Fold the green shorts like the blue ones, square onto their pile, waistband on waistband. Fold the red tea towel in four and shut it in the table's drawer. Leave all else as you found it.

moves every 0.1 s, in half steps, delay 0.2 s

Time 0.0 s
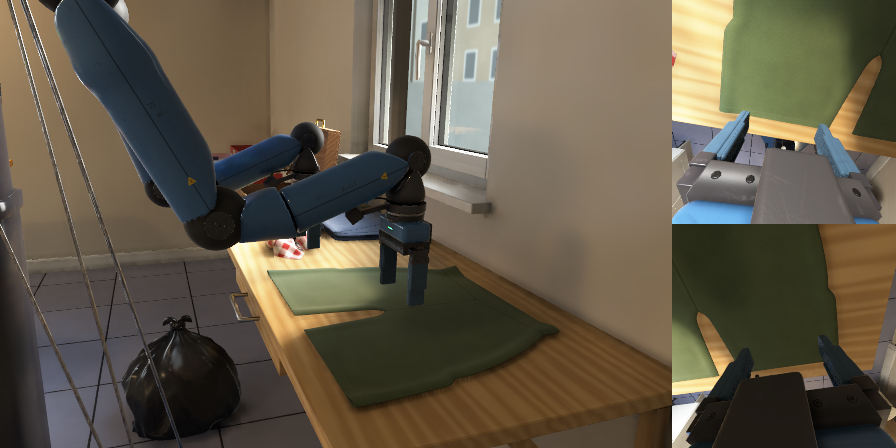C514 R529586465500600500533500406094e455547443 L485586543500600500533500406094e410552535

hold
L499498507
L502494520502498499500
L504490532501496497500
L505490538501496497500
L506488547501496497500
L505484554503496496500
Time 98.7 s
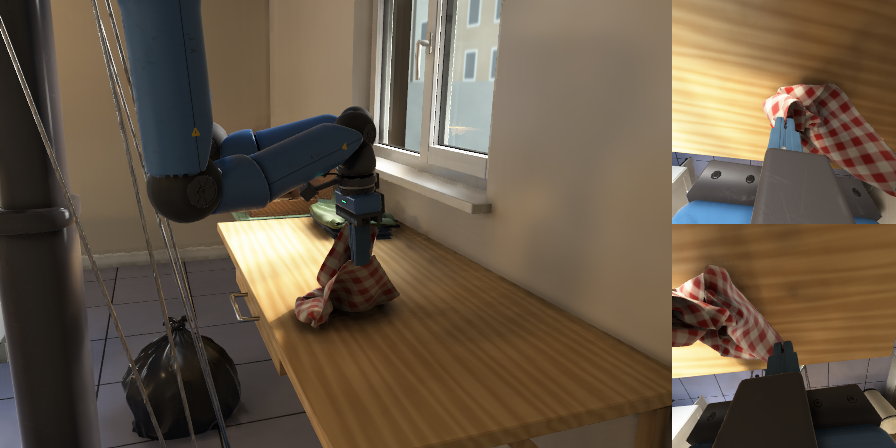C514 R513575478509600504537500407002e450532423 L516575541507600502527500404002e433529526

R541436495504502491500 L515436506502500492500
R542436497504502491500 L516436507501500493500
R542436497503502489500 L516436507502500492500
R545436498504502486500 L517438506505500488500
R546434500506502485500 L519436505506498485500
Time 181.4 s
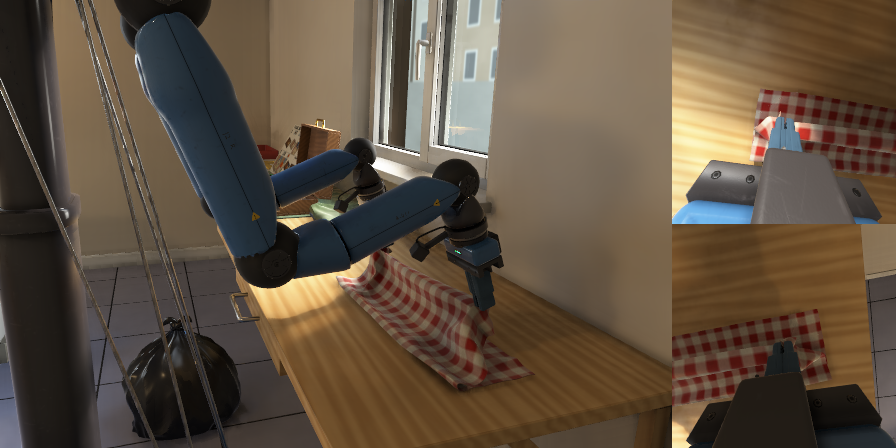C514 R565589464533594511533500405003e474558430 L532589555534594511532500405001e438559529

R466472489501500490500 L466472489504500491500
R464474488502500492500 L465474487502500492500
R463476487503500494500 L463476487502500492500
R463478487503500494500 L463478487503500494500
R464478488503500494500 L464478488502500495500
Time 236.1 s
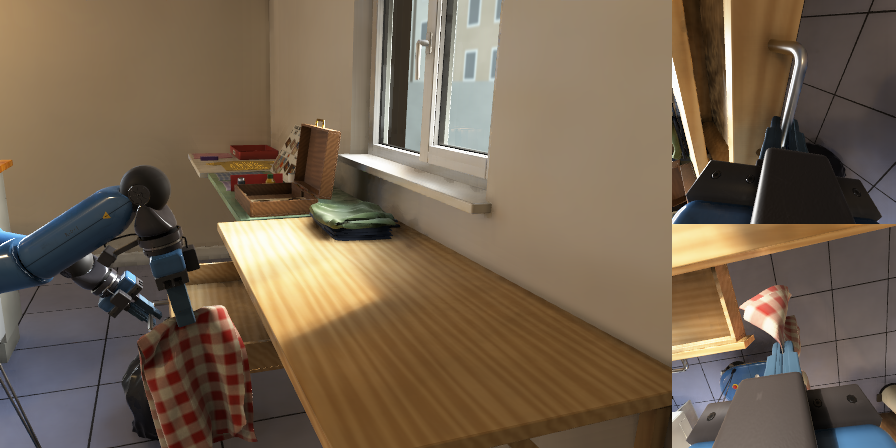C514 R438596456521598506531499405004e354574451 L394638549567570523433571478012e278581554

L475500493
L475500493
L474500494
L473500492
L475500493
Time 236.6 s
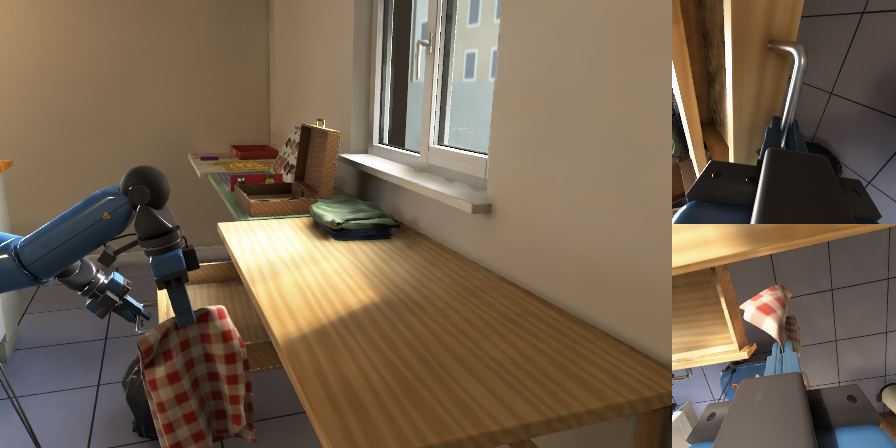C514 R438596456521598506531499405004e354574451 L388638547567570523433571478012e273580556

L475500493
L475500493
L475500493
L475500493
L475500493
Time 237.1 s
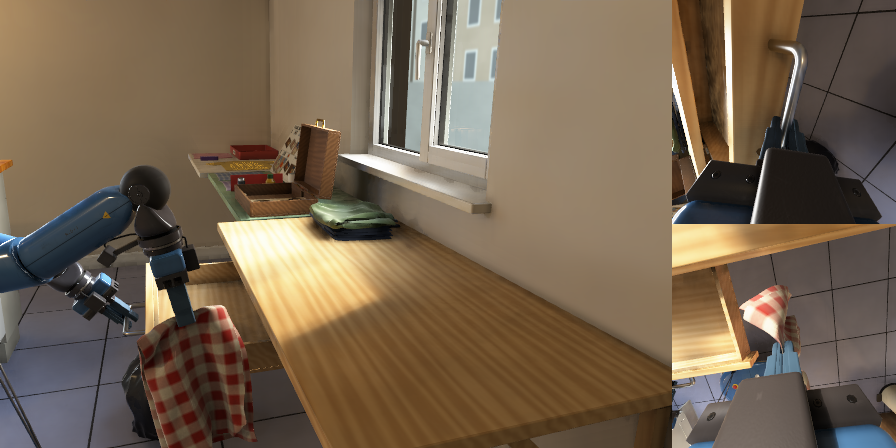C514 R438596456521598506531499405004e354574451 L380638544567570523433571478012e267579559

L475500493
L475500493
L478500494
L481500495
L484500495
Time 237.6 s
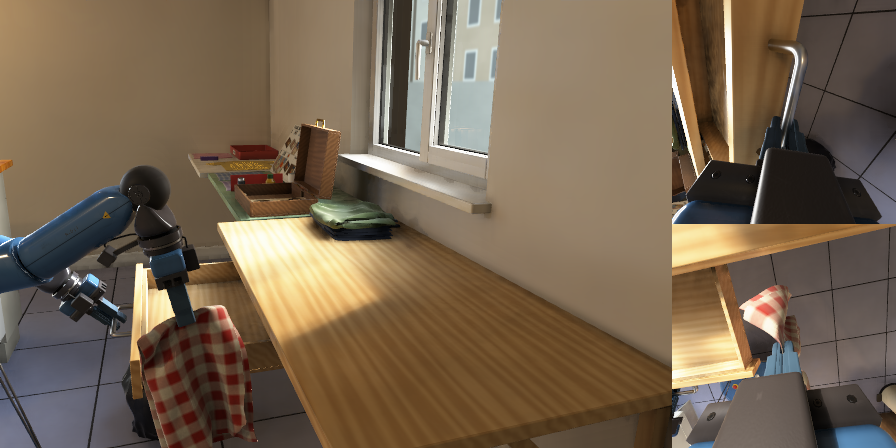C514 R438596456521598506531499405004e354574451 L375638542567570523433571478012e264578561

L487500498
L493500499
hold
hold
R499490503502498499500
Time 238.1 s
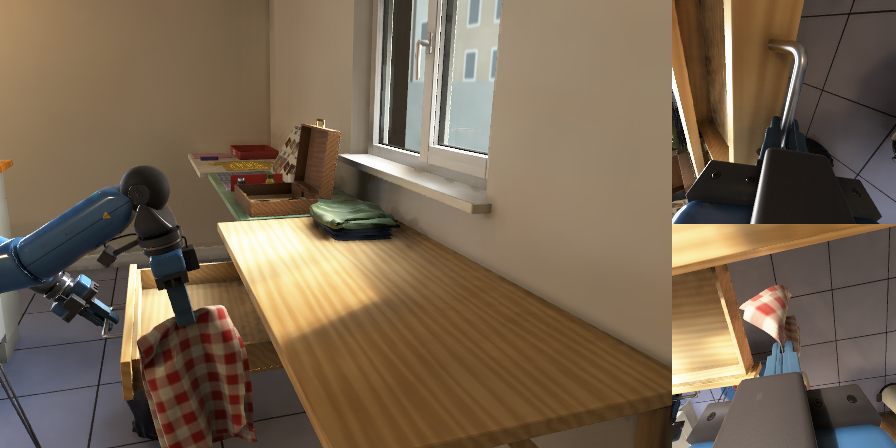C514 R438596456521598506531499405004e354574451 L371638541567570523433571478012e263578563

R499480507503498496500
R500476509503500494500
R500474509503500494500
R501472511503500494500
R502470512505500493500
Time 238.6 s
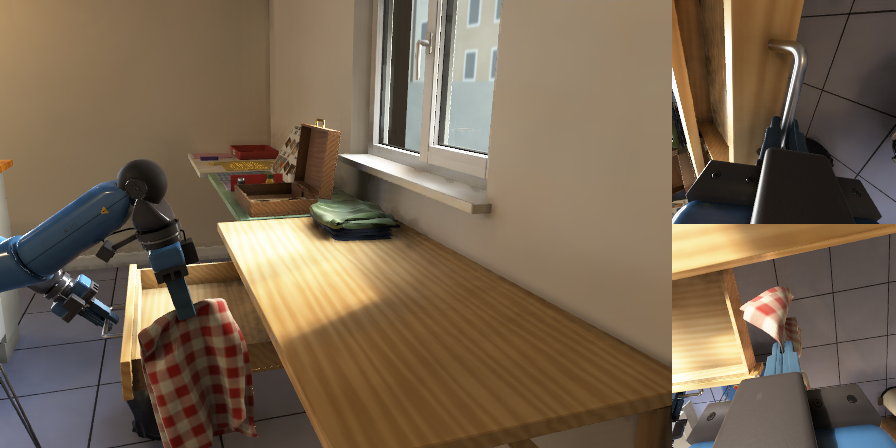C514 R438593458523597508532500405004e354574451 L371638541567570523433571478012e263578563

R502470515505500493500
R500468516505500493500
R501466518504498491500
R500468521506498490500
R499468523508500489500
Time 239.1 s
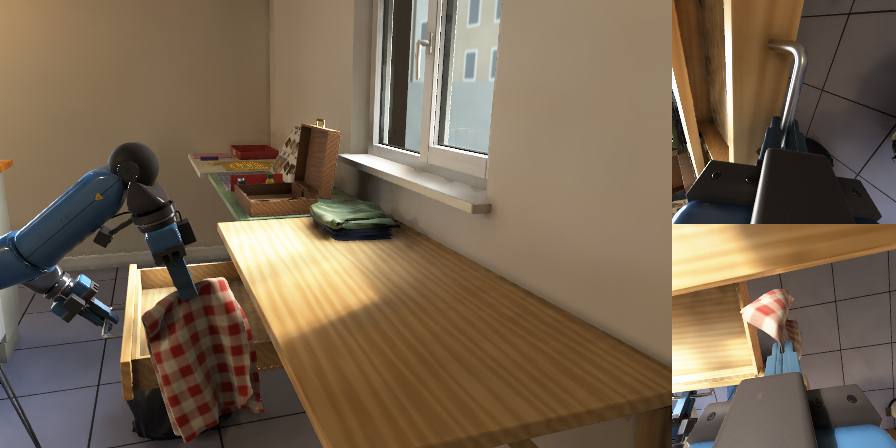C514 R439585461529595512532502405004e355574452 L371638541567570523433571478012e263578563

R500468525508500489500
R500472528506498490500
R499474531506498490500
R496478534507498492500
R495480537507498496500
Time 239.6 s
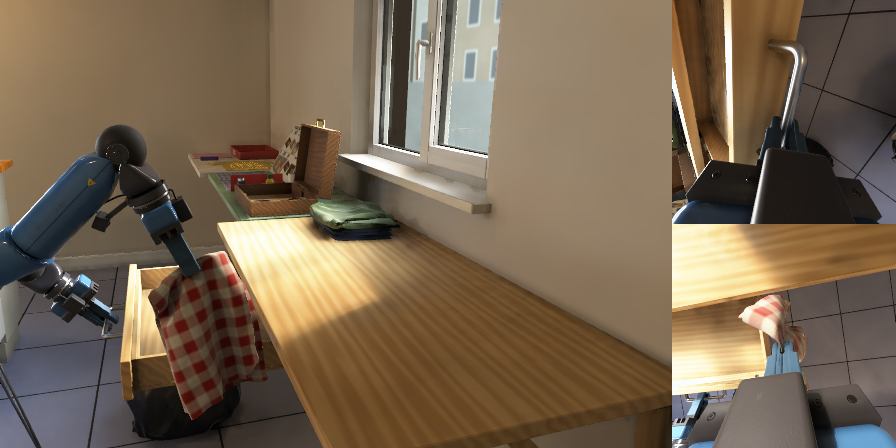C514 R439576468539590518534504406004e354574453 L371638541567570523433571478012e263578563

R494480542506498499500
R493480550507498501500
R490480556507496501500
R489482561506496499500
R488486564506496499500
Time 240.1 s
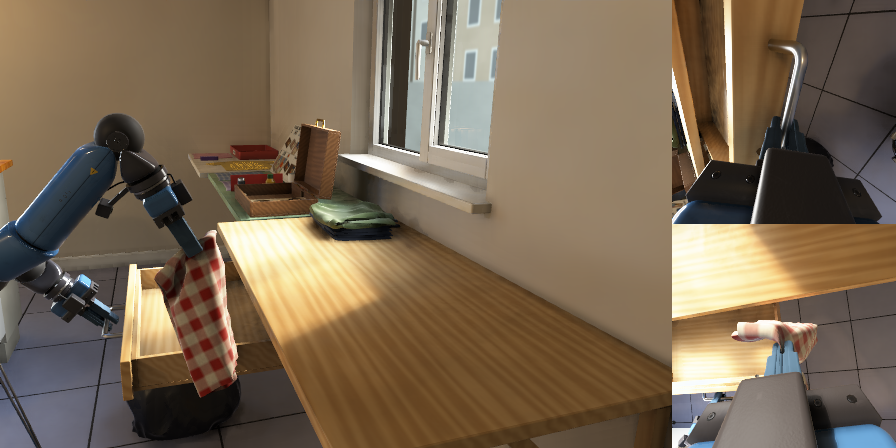C514 R438571478541588524535508407004e355573456 L371638541567570523433571478012e263578563

R486488565507496501500
R486490565509496500500
R485494563508496502500
R481496561506496506500
R480498562505498509500
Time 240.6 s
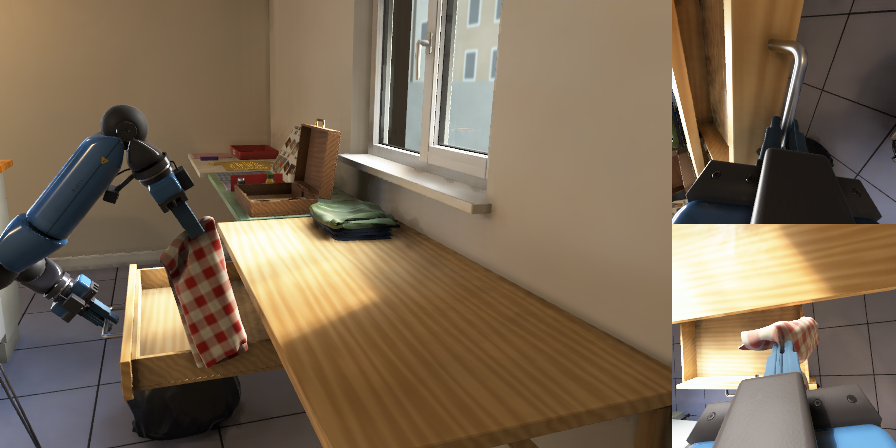C514 R435568496540586531539514409004e356573461 L371638541567570523433571478012e263578563

R480500562505498509500
R479500560505496509500
R479500560504496511500
R479500560504496511500
R479500560506496510500
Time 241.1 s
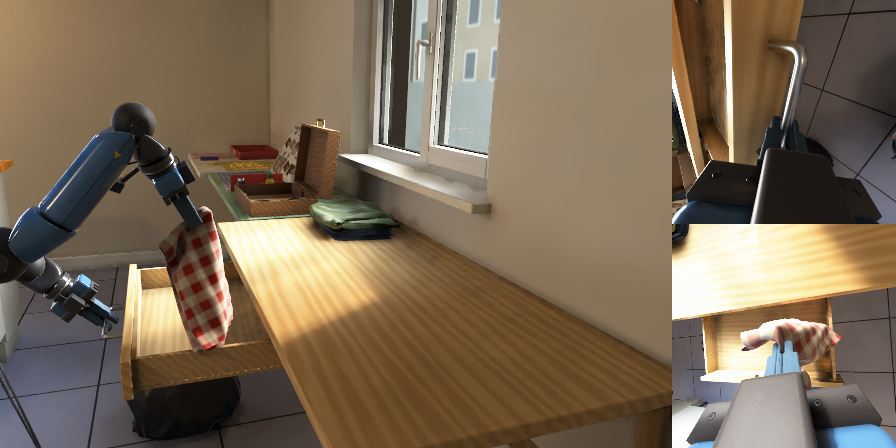C514 R429568513533587536540521411004e357571468 L371638541567570523433571478012e263578563

R479500560506496510500
R479500560503496510500
R479500560503498510500
R478500563506498510500
R477500561506496510500
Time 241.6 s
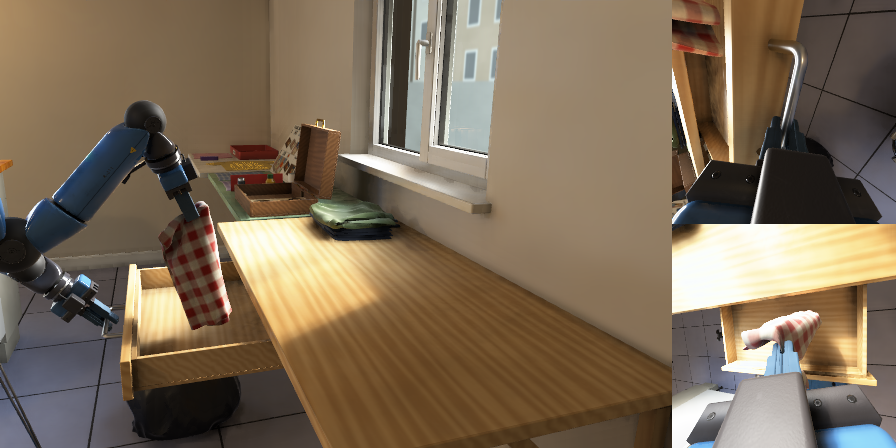C514 R424568529523589540540529413004e359568475 L371638541567570523433571478012e263578563

R479500560503496510500
R479500560503498510500
R479500560505498509500
R479502560505498509500
R479502557505498509500
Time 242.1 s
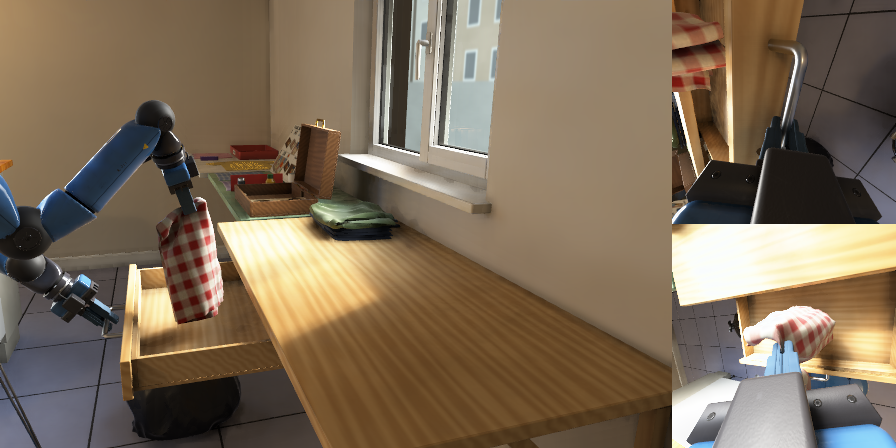C514 R418569546513589543539536415004e360565482 L371638541567570523433571478012e263578563

R481500556504498507500
R480502555504498507500
R481502552506500506500
R482502549506500506500
R484502546503498505500
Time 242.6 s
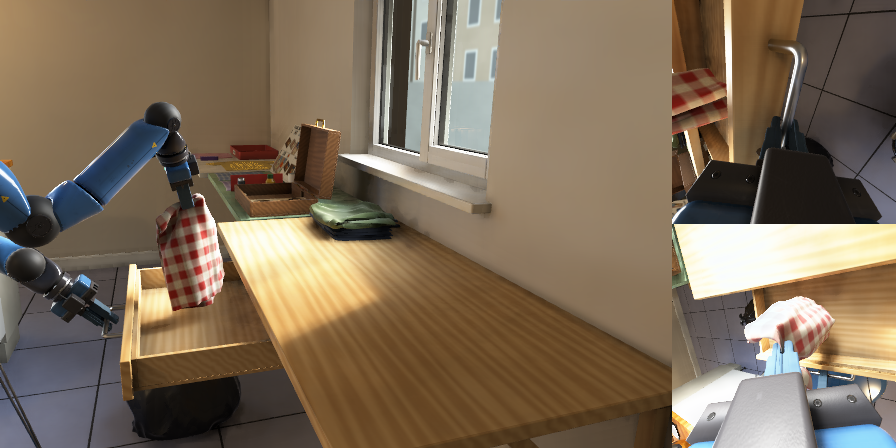C514 R412570564504588547537542417004e360561490 L371638541567570523433571478012e263578563

R486502545503498505500
R485502543503500505500
R484500541503500505500
R485502538503498505500
R487502537503498505500
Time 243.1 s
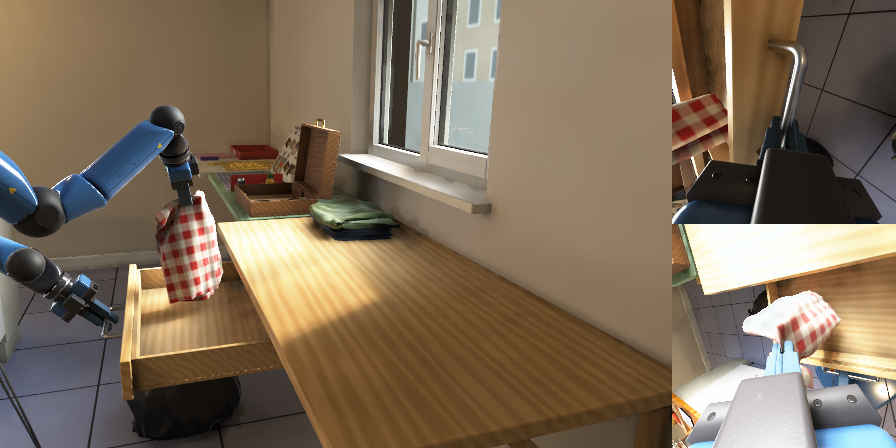C514 R408571575500587549536546419004e360558495 L371638541567570523433571478012e263578563

R487502535503500505500
R490502531
R490502531504500503500
R489500529504500503500
R490502526502500503500
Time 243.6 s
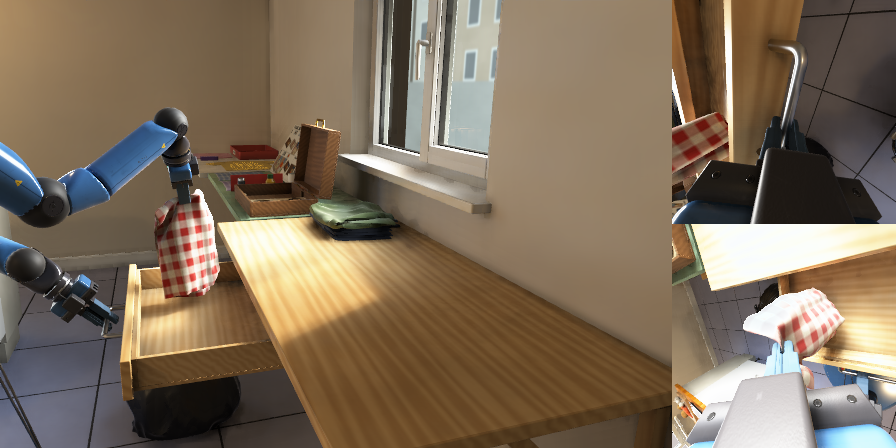C514 R405572585495586551534549420004e361555500 L371638541567570523433571478012e263578563

R492502523502498503500
R493500520502498503500
R493500520
R494500517501500502500
R496500509
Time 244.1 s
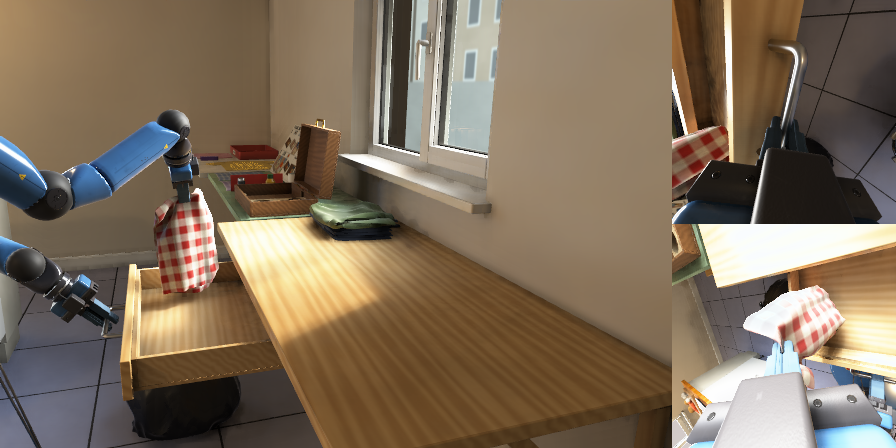C514 R403572592492585553533552421004e361552503 L371638541567570523433571478012e263578563

hold
hold
hold
hold
hold
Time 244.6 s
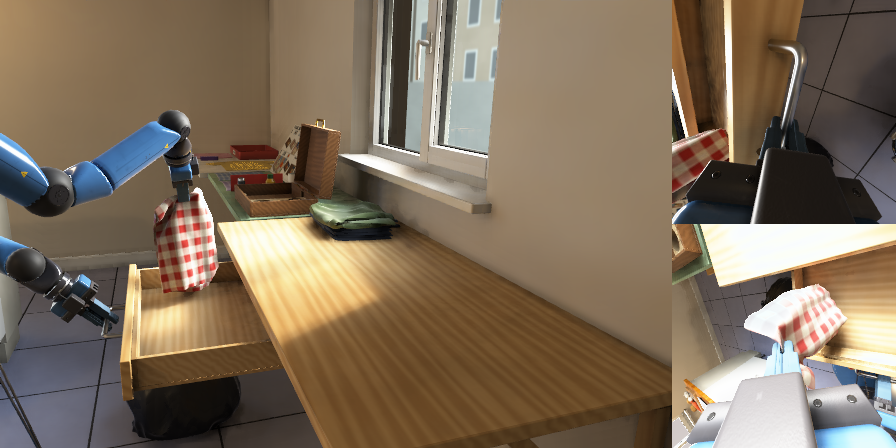C514 R402572594491584553533553422004e361551504 L371638541567570523433571478012e263578563

hold
hold
hold
hold
hold
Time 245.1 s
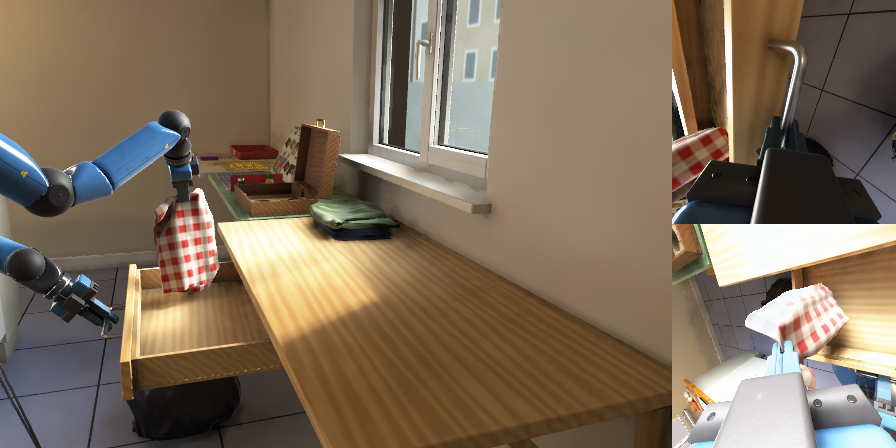C514 R402572594491584553533553422004e361551504 L371638541567570523433571478012e263578563

hold
hold
hold
hold
hold
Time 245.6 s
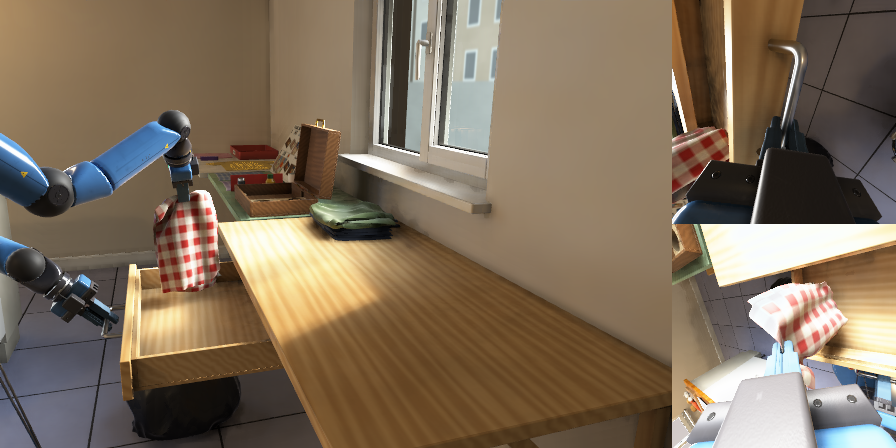C514 R402572594491584553533553422004e361551504 L371638541567570523433571478012e263578563

hold
hold
hold
hold
hold
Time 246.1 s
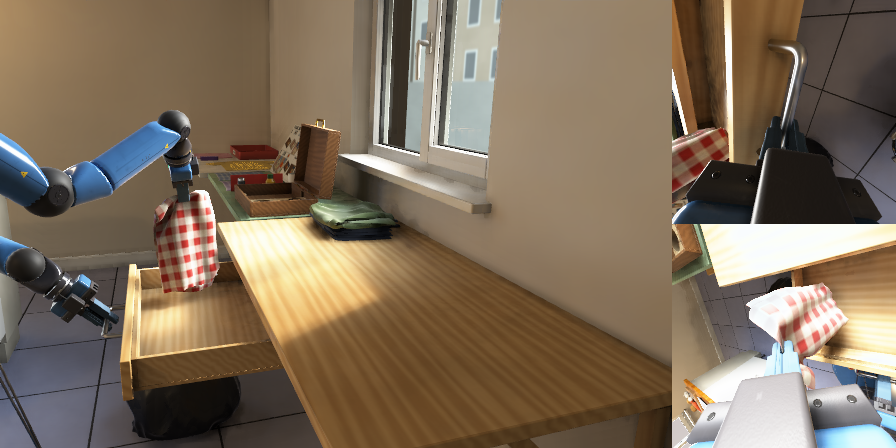C514 R402572594491584553533553422004e361551504 L371638541567570523433571478012e263578563

hold
hold
hold
hold
hold
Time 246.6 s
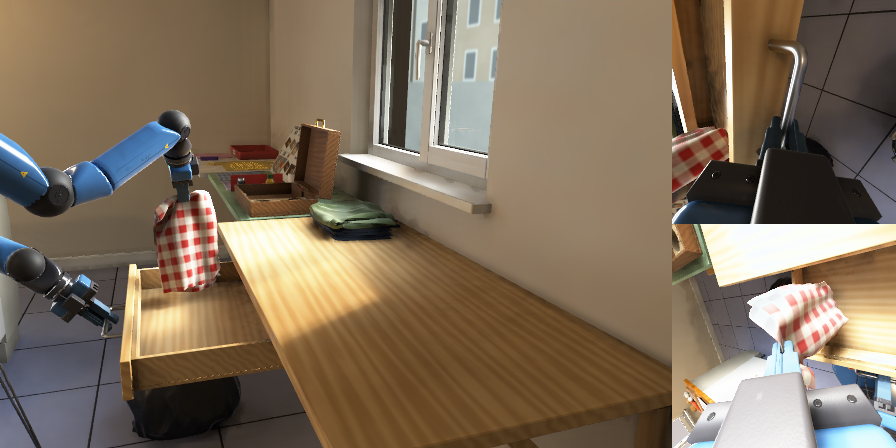C514 R402572594491584553533553422004e361551504 L371638541567570523433571478012e263578563

hold
hold
hold
R502504495501500502500
R502510487
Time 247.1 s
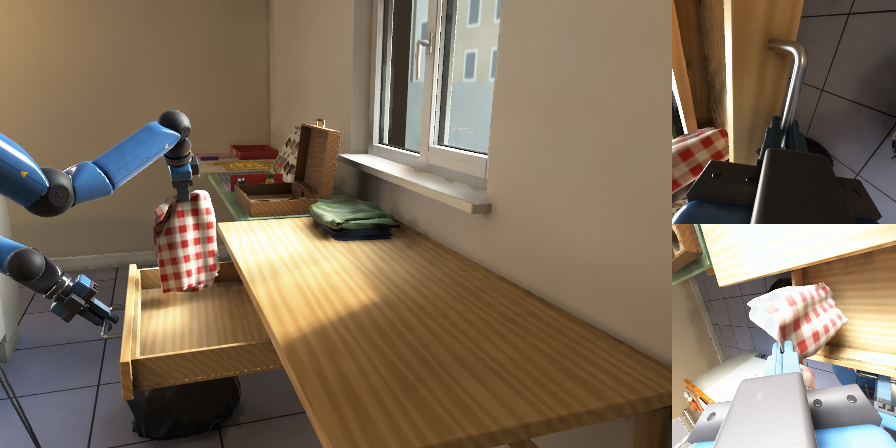C514 R402572594491584553533553422004e361551504 L371638541567570523433571478012e263578563

R504514482499500503500
R505516476499500503500
R508520473500500504500
R508524470500500504500
R509528467500500504500
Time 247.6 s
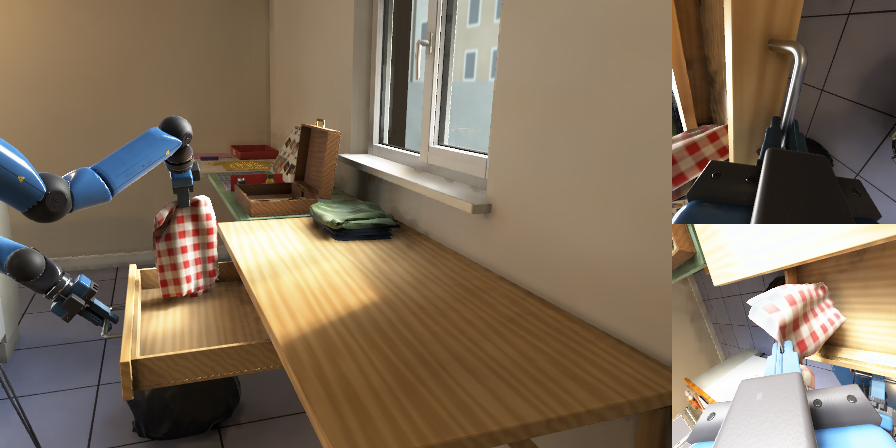C514 R403576589489584553531554422004e361554500 L371638541567570523433571478012e263578563

R510530465500500504500
R511534462500500504500
R512536461502500503500
R513538458502500503500
R512538461502500503500
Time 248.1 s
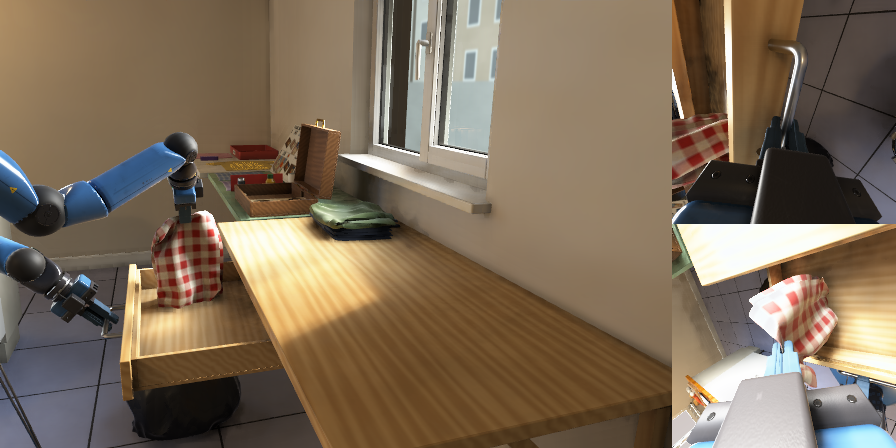C514 R406584580486583554529555422004e361558494 L371638541567570523433571478012e263578563

R512538461502500503500
R514538460502500503500
R513538458502500503500
R513538458
R512538461503500501500
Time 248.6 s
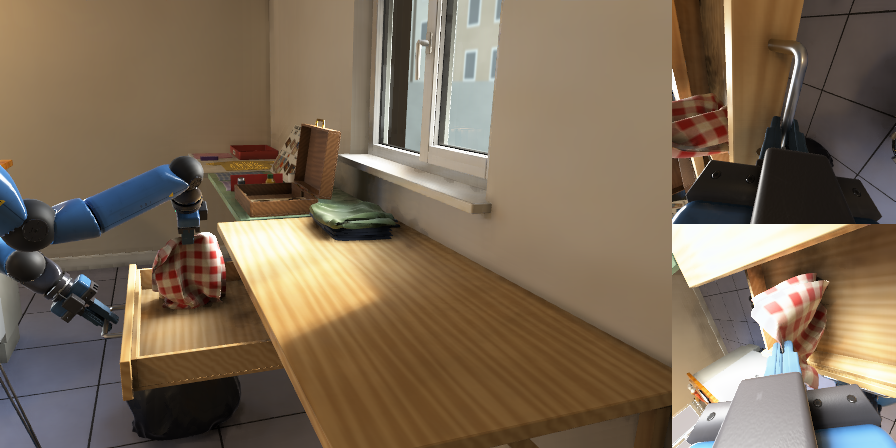C514 R410595569483582555527558423004e360563486 L371638541567570523433571478012e262578563

R512538461504500503500
R513538458
R514536460503500501500
R513538458503500501500
R513538458503500501500
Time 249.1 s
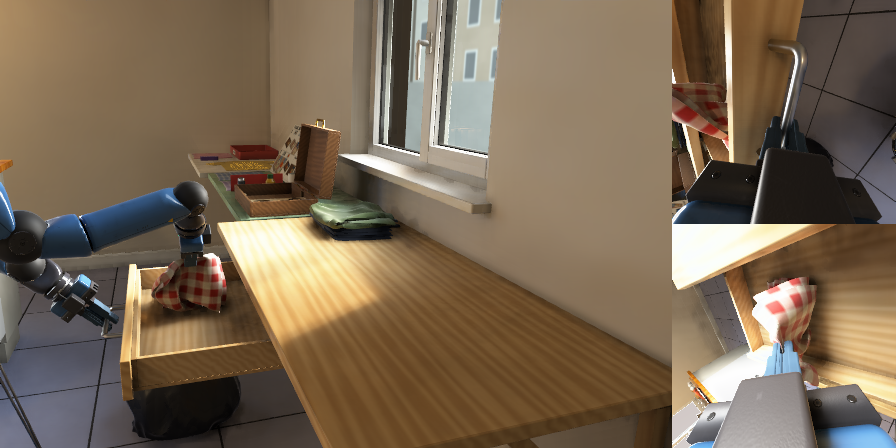C514 R414606557482580557526560425004e359566479 L371638541567570523433571478012e262578563

R511538459502500503500
R513538458502500503500
R514536460503500501500
R512536461503500501500
R511536462503500501500
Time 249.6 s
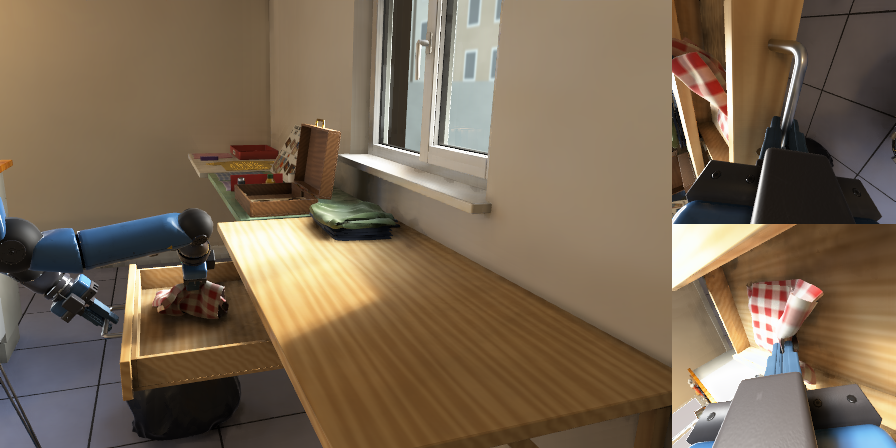C514 R418616546480578559525563426004e359568473 L371638541567570523433571478012e262578563

R513534465503502501500
R510530469503502501500
R509526472503500501500
R507524475503500501500
R507520480503500501500
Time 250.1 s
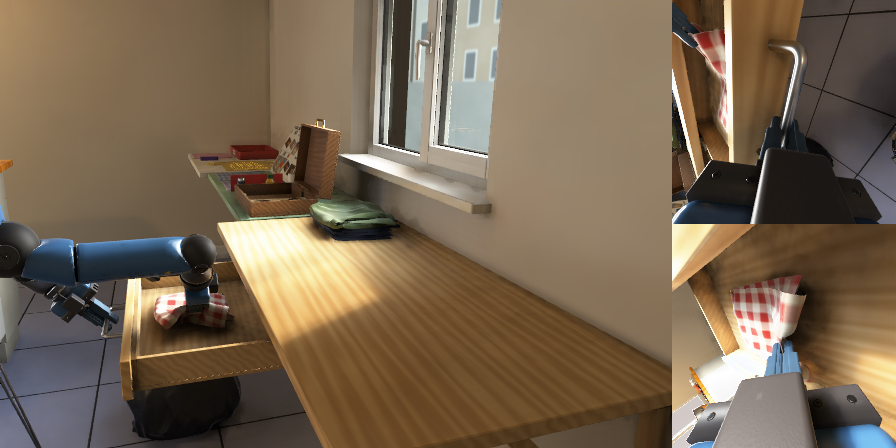C514 R421626536479576562524565428004e360569469 L371638541567570523433571478012e262578563

R505516484
R506512485
R502506492500500500500
hold
hold
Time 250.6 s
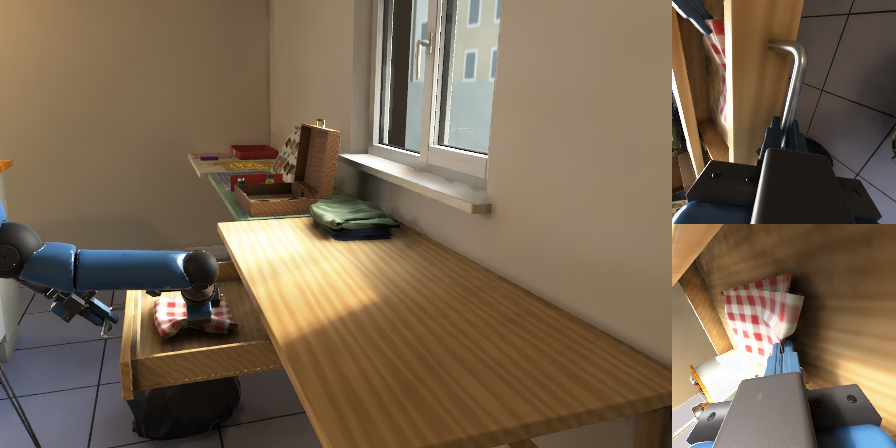C514 R422631531479575563524567429004e362569467 L371638541567570523433571478012e262578563

hold
R502502495
R504506486497500499500
R507508480495500498500
R508508477495500498500
R509508475495500498500
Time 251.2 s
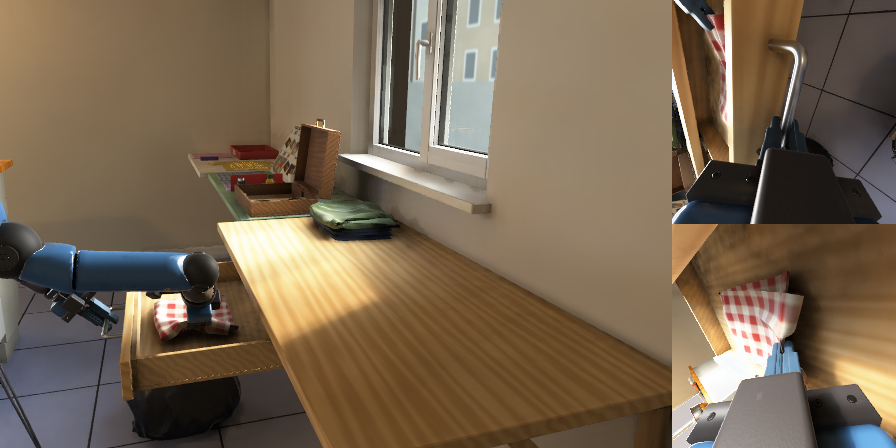C514 R423632529479576562524565428004e362568466 L371638541567570523433571478012e263578563

R508508473492500498500
R509508475492500498500
R509508475491500496500
R507504480492500498500
R506504485495500498500
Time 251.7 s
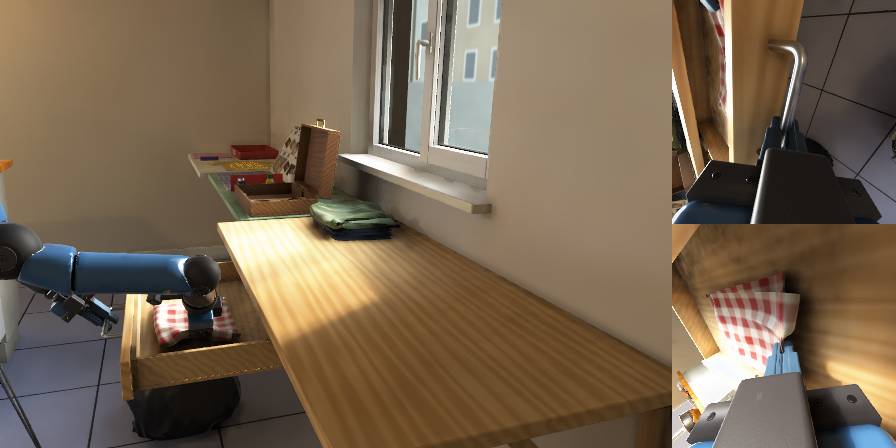C514 R426634522481580556526560424004e363569465 L371638541567570523433571478012e263578563

R502502492
R501500497
hold
hold
hold
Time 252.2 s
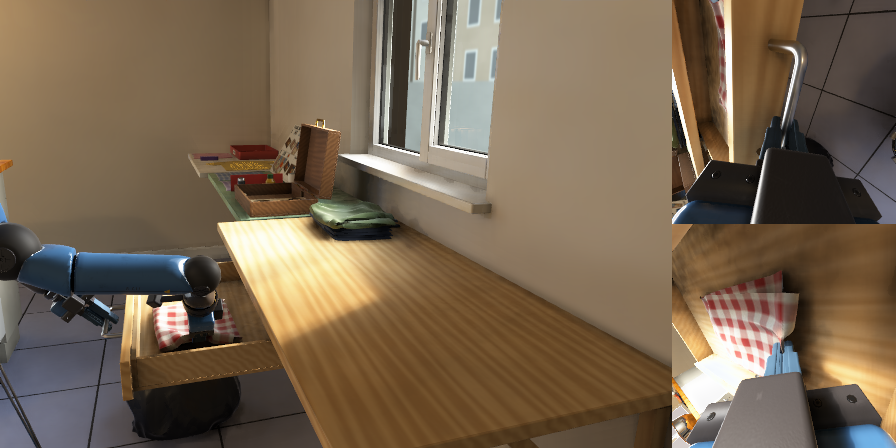C514 R427635519481582555526558423004e363568464 L371638541567570523433571478012e263578563

hold
R499504498
R499508498
R501510497
R501510497500500500522
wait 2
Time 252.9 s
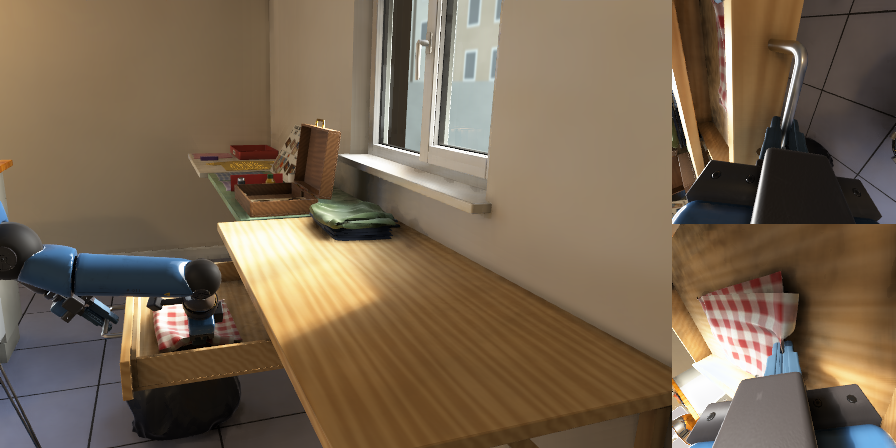C514 R427636519481582555526558423004e363568464 L371638541567570523433571478012e263578563

R500500500
hold
hold
R500498500
R500492496
R502486492
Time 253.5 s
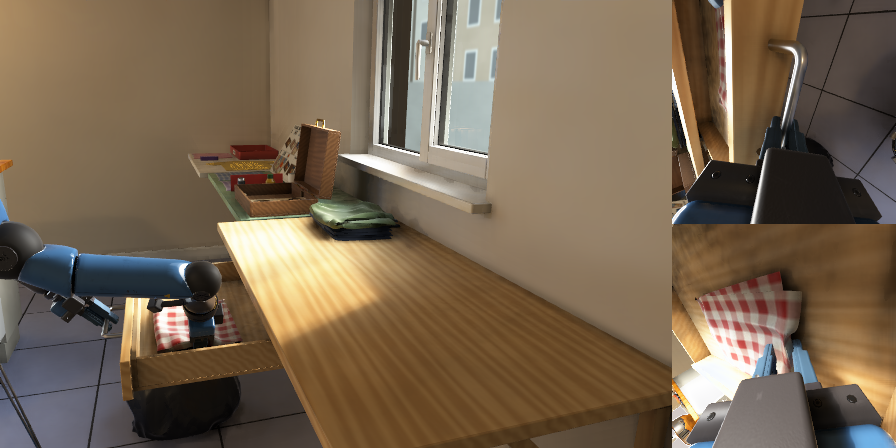C514 R427637519481582555526558423026e364568464 L371638541567570523433571478012e263578563

R505480488
R506476483
R507472480
R505468481
R503468489495500498500
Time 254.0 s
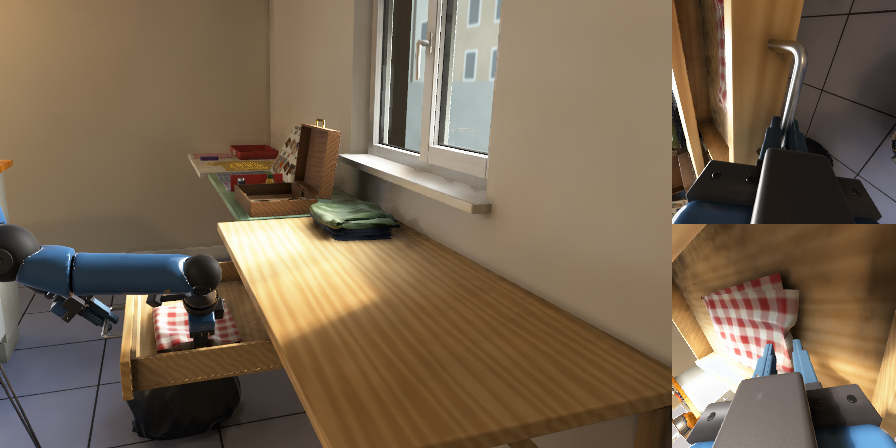C514 R428632515481582555526558423026e363569463 L371638541567570523433571478012e263578563

R503470496491500496500
R502462503486500496500
R502454508484500495500
R502448512481500495500
R503448514481500495500
